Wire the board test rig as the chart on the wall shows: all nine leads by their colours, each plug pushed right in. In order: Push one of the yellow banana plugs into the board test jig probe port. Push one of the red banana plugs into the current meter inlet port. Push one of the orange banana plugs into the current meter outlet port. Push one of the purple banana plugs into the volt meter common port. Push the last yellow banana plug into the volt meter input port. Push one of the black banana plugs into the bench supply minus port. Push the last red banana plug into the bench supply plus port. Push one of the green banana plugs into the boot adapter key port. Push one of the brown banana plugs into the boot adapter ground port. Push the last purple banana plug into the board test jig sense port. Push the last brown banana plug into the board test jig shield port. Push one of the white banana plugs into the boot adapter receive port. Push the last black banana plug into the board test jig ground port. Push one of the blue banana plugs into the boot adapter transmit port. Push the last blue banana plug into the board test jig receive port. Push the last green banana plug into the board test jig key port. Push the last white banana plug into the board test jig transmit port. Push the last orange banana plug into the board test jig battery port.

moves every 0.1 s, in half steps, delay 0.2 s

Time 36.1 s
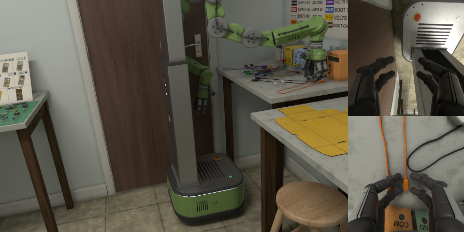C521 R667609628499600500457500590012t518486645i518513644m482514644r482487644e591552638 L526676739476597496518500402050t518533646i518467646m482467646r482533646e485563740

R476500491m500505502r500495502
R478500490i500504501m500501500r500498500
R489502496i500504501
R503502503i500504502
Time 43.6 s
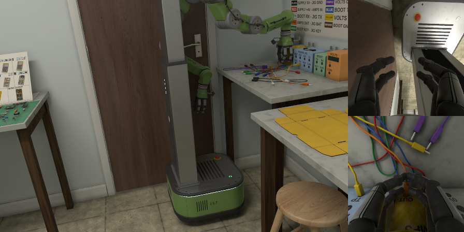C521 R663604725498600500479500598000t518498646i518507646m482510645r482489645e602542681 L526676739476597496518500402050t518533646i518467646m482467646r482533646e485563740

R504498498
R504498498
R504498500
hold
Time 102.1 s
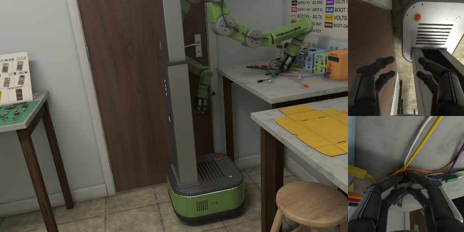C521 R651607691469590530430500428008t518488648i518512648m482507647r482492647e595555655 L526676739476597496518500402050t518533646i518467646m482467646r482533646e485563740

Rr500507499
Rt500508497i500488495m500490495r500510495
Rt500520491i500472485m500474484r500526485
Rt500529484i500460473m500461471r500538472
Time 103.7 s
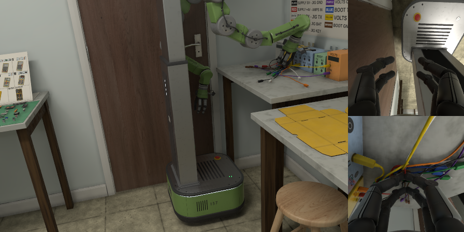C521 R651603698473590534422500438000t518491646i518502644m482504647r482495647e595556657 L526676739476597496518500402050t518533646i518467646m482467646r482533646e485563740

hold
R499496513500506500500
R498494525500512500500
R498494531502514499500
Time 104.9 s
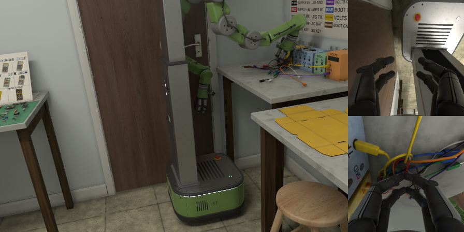C521 R651601706477590537415500448000t518491646i518502644m482504647r482495647e594558659 L526676739476597496518500402050t518533646i518467646m482467646r482533646e485563740

R495500513499504498500
R492500527497508497500
R489500535497508497500
R490498537497508497500
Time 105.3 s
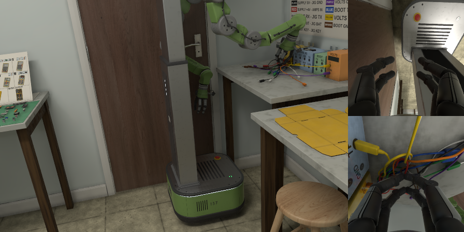C521 R651602707478590537414500449000t518491646i518502644m482504647r482495647e593558659 L526676739476597496518500402050t518533646i518467646m482467646r482533646e485563740

R489500535495510498500
R490500533495510498500
R492502521
hold
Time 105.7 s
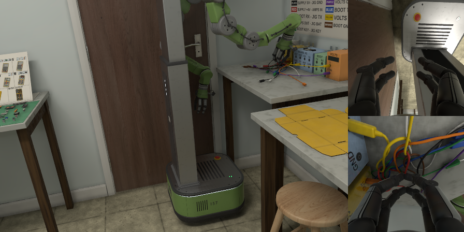C521 R650602713482592535411500454000t518491646i518502644m482504647r482495647e592559662 L526676739476597496518500402050t518533646i518467646m482467646r482533646e485563740

hold
hold
hold
hold
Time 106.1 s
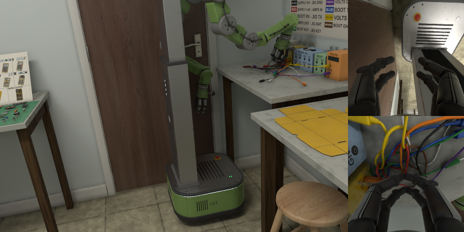C521 R649602717483593534410500457000t518491646i518502644m482504647r482495647e591559663 L526676739476597496518500402050t518533646i518467646m482467646r482533646e485563740

hold
hold
hold
Rr500540469
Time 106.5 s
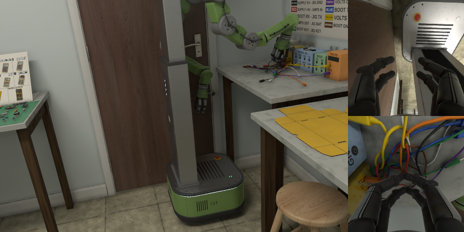C521 R649602717483592534410500457000t518491646i518502644m482504647r482495647e591559663 L526676739476597496518500402050t518533646i518467646m482467646r482533646e485563740

Rt501522487i500473481m500467476r500532477
Rt501505495i500495495m500491492r500509492
Rt501489500i500517502m500514499r500487499
Rt501486501i500522503m500519500r500483500
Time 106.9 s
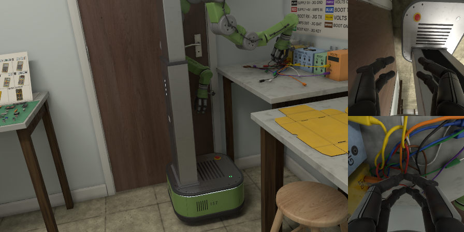C521 R649602717483592534410500457000t518491646i518502644m482504647r482494647e591559663 L526676739476597496518500402050t518533646i518467646m482467646r482533646e485563740

Rt500486502i500524504
R499498498t500494500i500513501
Rt500499500i500503500
Ri500498500
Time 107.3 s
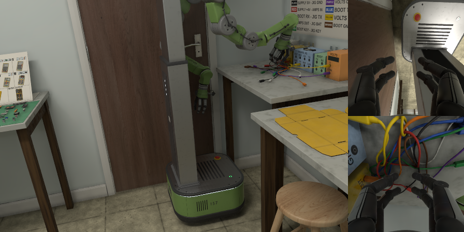C521 R649602717483592534410500457032t519476647i518523647m482521646r482479646e591559663 L526676739476597496518500402050t518533646i518467646m482467646r482533646e485563740

R497498499t500501500
R497496499
R497494499
R500492500499500498500
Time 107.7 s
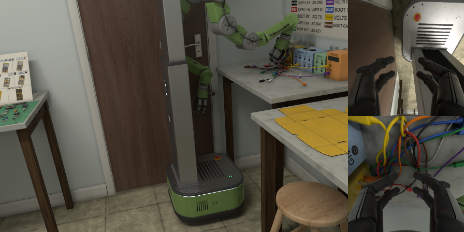C521 R649602717483592534410500457031t519477646i518523647m482523646r482477646e591559663 L526676739476597496518500402050t518533646i518467646m482467646r482533646e485563740

R498480501489500494500
R497464503477498488500
R488464527471476484500
R475478557470448480500
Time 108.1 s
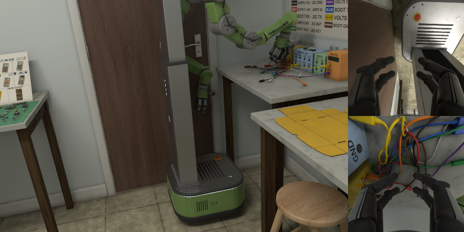C521 R649599717486595529410500457031t519477646i518523647m482523646r482477646e591558664 L526676739476597496518500402050t518533646i518467646m482467646r482533646e485563740

R468500573471430478500
R468520573474426476500
R476532550486426482500
R485534522496426491500
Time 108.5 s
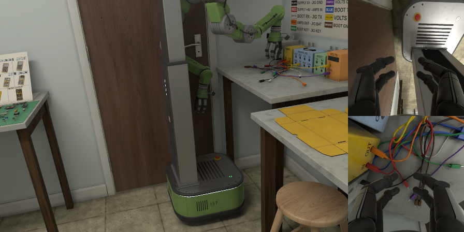C521 R645597728495600505433500426031t519477646i518523647m482523646r482477646e590552675 L526676739476597496518500402050t518533646i518467646m482467646r482533646e485563740

R494524502501450497500
R498510496502480499500
hold
hold
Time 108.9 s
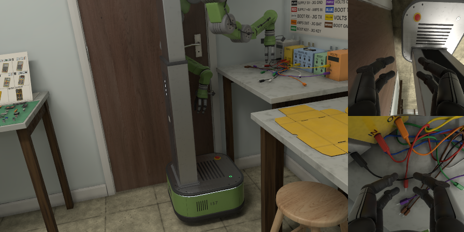C521 R643602733500600500470500405031t519477646i518523647m482523646r482477646e587551680 L526676739476597496518500402050t518533646i518467646m482467646r482533646e485563740

R483498505505504517500t500501500i500498500m500499500r500501500
R467498510513506536500t500505500i500495500m500495500r500504500
R465498511517508545500
R473500507517508543500t500501500i500499500m500499500r500501500
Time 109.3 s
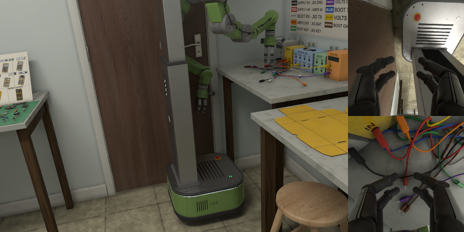C521 R641603733495600501469500405030t519477646i518523647m482523646r482477646e588551680 L526676739476597496518500402050t518533646i518467646m482467646r482533646e485563740

R485500505510504528500t500506498i500490497m500491497r500509497
R494502501t500501500i500499500m500499500r500501500
R497516499t500503499i500494498m500495499r500505499
R497530497t500498501i500503501m500503501r500498501
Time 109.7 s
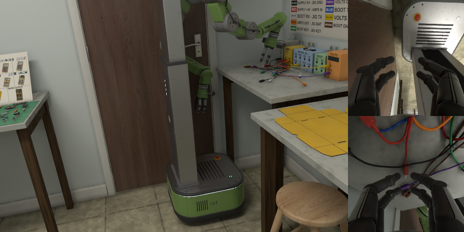C521 R635603735468594512465500406016t519483645i518515646m482516645r482484645e594548680 L526676739476597496518500402050t518533646i518467646m482467646r482533646e485563740

R497528497i500503501r500498501
R501516497m500503501
R515506494
R526502489501500497500
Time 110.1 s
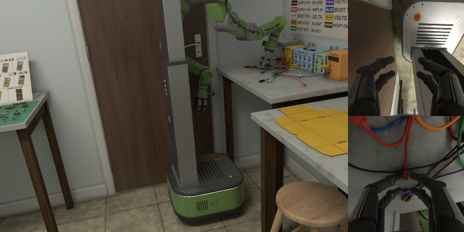C521 R634608735468594511465500406019t519482646i518517646m482517646r482483646e594550680 L526676739476597496518500402050t518533646i518467646m482467646r482533646e485563740

R529502485495500483500
R527504486487500466500
R526506489483500457500
R522506490483500455500
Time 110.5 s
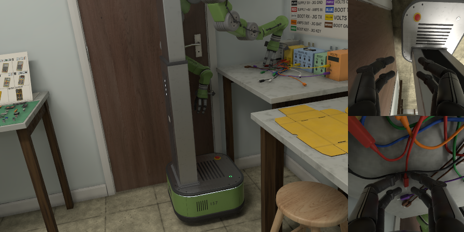C521 R640609733475597509465500406019t519482646i518517646m482518646r482482646e596549680 L526676739476597496518500402050t518533646i518467646m482467646r482533646e485563740

R507504495489500470500i500502500
R494500501i500501500
R492500501
R496500500
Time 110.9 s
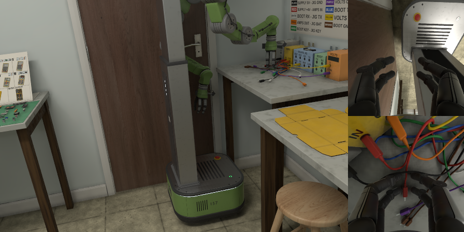C521 R644610732500600500465500406020t519482646i518518646m482518646r482482646e588554680 L526676739476597495518500402050t518533646i518467646m482467646r482533646e485563740

hold
hold
hold
R499500498t500504500i500496500m500496500r500504500
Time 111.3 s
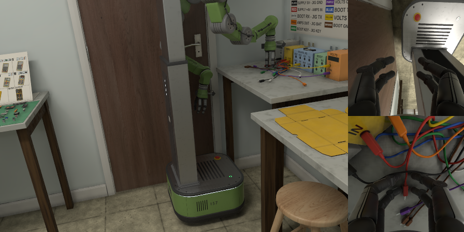C521 R643610732500600500465500406020t519482646i518518646m482518646r482482646e587554680 L526676739476597496518500402050t518533646i518467646m482467646r482533646e485563740

R499502498
R499504498t500505500i500495500m500495500r500504500
Rt500505500i500495500m500495500r500504500
Rt500505500r500504500
R498506496t500505500i500495500m500495500r500502500
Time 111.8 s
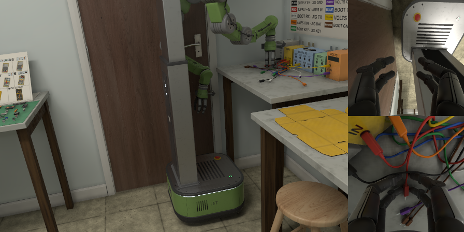C521 R643610732500600500465500406013t519486646i518515646m482515646r482485646e587554680 L526676739476597496518500402050t518533646i518467646m482467646r482533646e485563740

Rt500505500i500495500m500501500r500499500
R498506496t500505500i500495500m500501500
Rt500505500i500495500
Rt500506500i500494500
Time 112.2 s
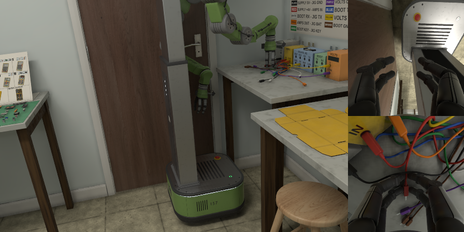C521 R643610732500600500465500406003t519492647i518510647m482513647r482486647e587554680 L526676739476597496518500402050t518533646i518467646m482467646r482533646e485563740

Rt500503499i500496499m500498500r500502500
Rt500514492i500480490m500481492r500519492
Rt500525485i500465478m500467482r500533482
Rt500532479i500457469m500460473r500540473
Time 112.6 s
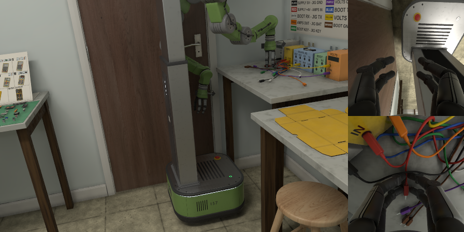C521 R643610732501600500465500406001t518493648i518510648m482514647r482485647e587554680 L526676739476597496518500402050t518533646i518467646m482467646r482533646e485563740

hold
R499496498500504500500t500527482
R499478498500510500500
R499466498500532500500
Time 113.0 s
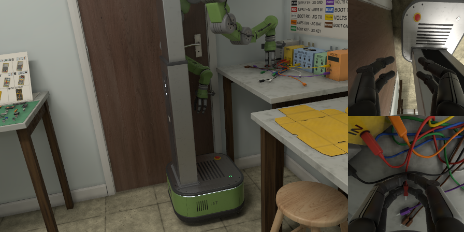C521 R643610732500600500465500406000t518498645i518507646m482510646r482489646e587554680 L526676739476597496518500402050t518533646i518467646m482467646r482533646e485563740

R499464498500564500500
R499466498500588500500
R499462498500596500500
R498462501501596502500
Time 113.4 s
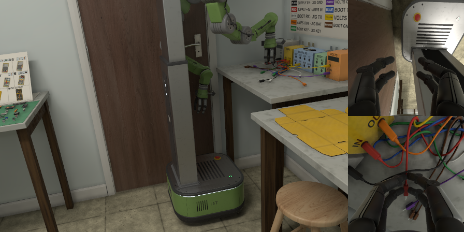C521 R643606732500600500450500413000t518498646i518507647m482510646r482489646e587553680 L526676739476597495518500402050t518533646i518467646m482467646r482533646e485563740

R501460506500594500500
R501464513500596500500
R502468521500596500500
R503478527500596500500
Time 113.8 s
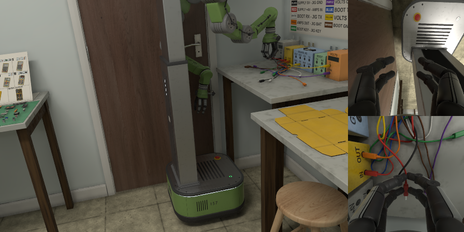C521 R643598733500600500406500466000t518498646i518507647m482510646r482489646e589552681 L526676739476597496518500402050t518533646i518467646m482467646r482533646e485563740

R504486535500594500500
R503492538501596502500
R504496535500596500500
R507498532500596500500
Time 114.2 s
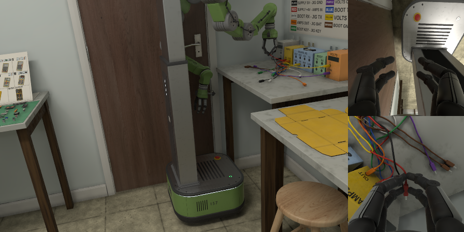C521 R644593739500600500409500542000t518498646i518507647m482510646r482489646e591549686 L526676739476597496518500402050t518533646i518467646m482467646r482533646e485563740

R508498529502596499500
R514496527502580499500
R521496524502552499500
R521496517502526499500
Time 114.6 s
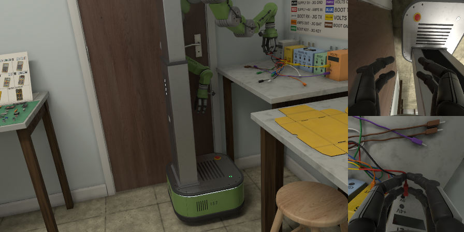C521 R647593745500600499458501591000t518497646i518507647m482510646r482489646e595546691 L526676739476597496518500402050t518533646i518467646m482467646r482533646e485563740

hold
hold
hold
R499498498
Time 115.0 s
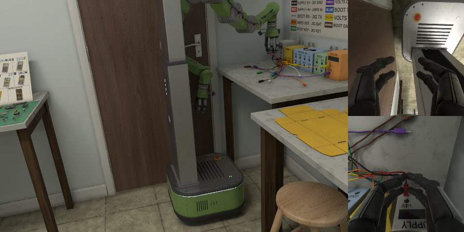C521 R650592749500600499482501598000t518497646i518507647m482510646r482489646e598541694 L526676739476597496518500402050t518533646i518467646m482467646r482533646e485563740

hold
hold
hold
hold
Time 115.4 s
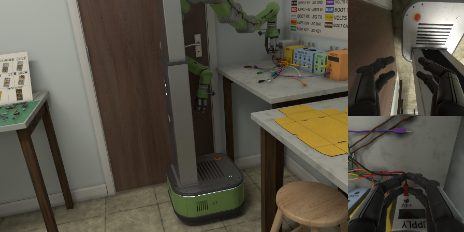C521 R651592749500600500481500598000t518497646i518507647m482510646r482489646e598541694 L526676739476597496518500402050t518533646i518467646m482467646r482533646e485563740

R502504499
R507508501500498500500
R510508502
R512504502
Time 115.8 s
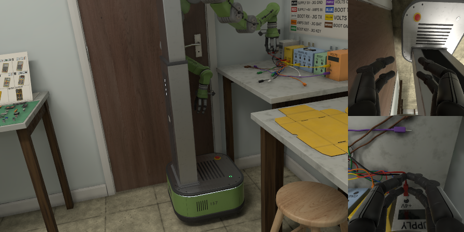C521 R651593749500600500481500598000t518498646i518507647m482510646r482489646e598541694 L526676739476597496518500402050t518533646i518467646m482467646r482533646e485563740

R511504500
R511500500
R511500500
R511498500
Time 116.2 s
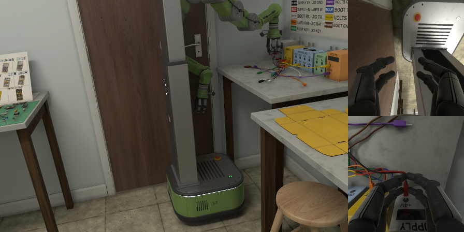C521 R654595750500600500480500598000t518498646i518507647m482510646r482489646e600539695 L526676739476597496518500402050t518533646i518467646m482467646r482533646e485563740

hold
hold
hold
R511498500
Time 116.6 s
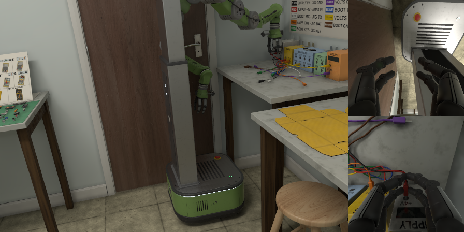C521 R655595750500600500480500598000t518498646i518507647m482510646r482489646e601536696 L526676739476597496518500402050t518533646i518467646m482467646r482533646e485563740

R518498501
R523496503
R527496501
R529496502
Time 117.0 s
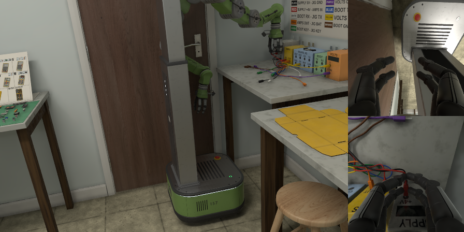C521 R657595751499600500480500598000t518498646i518507647m482510646r482489646e602534696 L526676739476597496518500402050t518533646i518467646m482467646r482533646e485563740

R525498502
R525498502
R522498501
R515498500
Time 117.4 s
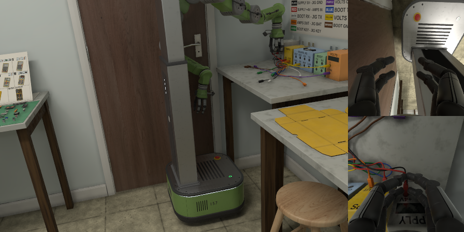C521 R658595751498600499481500598000t518498646i518507647m482510645r482489646e605529698 L526676739476597496518500402050t518533646i518467646m482467646r482533646e485563740

R508498499
R506498499
hold
hold
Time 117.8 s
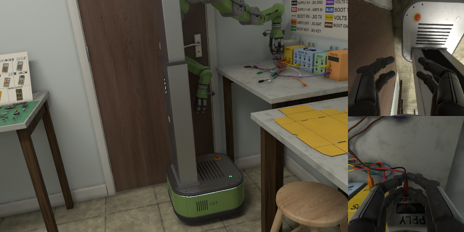C521 R658595751499600500481500598000t518498646i518507647m482510645r482489646e604531697 L526676739476597496518500402050t518533646i518467646m482467646r482533646e485563740

hold
R506498499t501523484i500464474m500466477r500535477
R504494498t501507493i500482488m500483490r500519490
R500478496t501487500i500506498m500505499r500497499
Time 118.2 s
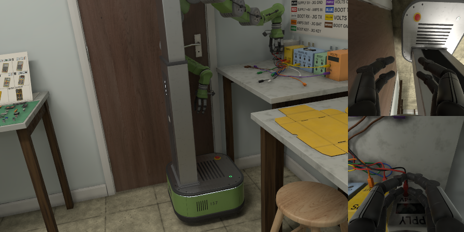C521 R658595751499600500481500598000t518497646i518507647m482510645r482489646e604532697 L526676739476597496518500402050t518533646i518467646m482467646r482533646e485563740

R496462486502506499500t500481501i500516500m500513501r500489501
R483462457502534499500t500479502i500519501m500513501r500487501
R468480422500564500500t500490501i500513502m500510502r500490502
R462496403498582501500t500498501i500504501m500503501r500496501
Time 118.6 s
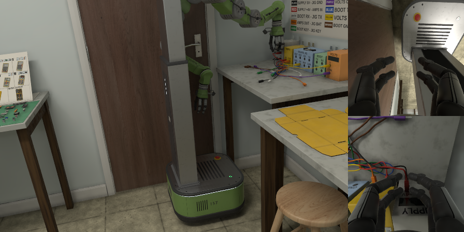C521 R658590749500600501485499599018t518482646i518516645m482518646r482483646e603534696 L527676739475597495518500402050t518533646i518467646m482467646r482533646e485563740

R462504399498588501500t500501500
R463512400499588503500t500501500m500499500
R464512402499588503500e459536435 Le500502500
R466510401499590503500e453520433 Le498504501
